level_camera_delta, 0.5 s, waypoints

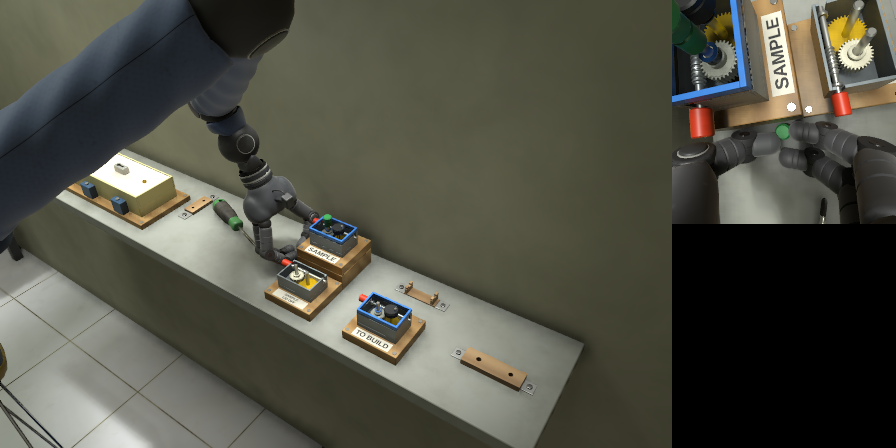R -109 743 897, 35 93 -14, -74 19 -65, 2, tips 0 -15 159, 15 14 160, -15 5 157. Base. Camera 758, -2 60 80, 100 4 0

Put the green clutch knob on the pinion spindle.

R493497506500500500498t500504498i500496499m500502501 B500500500
